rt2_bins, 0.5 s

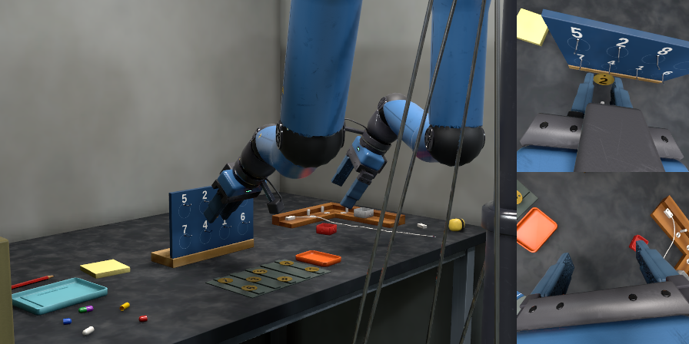R 402 -429 984, 53 5 -85, 61 -71 34, 94. L 548 -144 965, 69 -13 -71, -18 -98 0, 29. Camera -350 1017 1281, 56 -82 -15, -83 -56 0

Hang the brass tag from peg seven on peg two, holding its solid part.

0 128 128 128 128 128 128 0 137 116 134 128 128 128 187
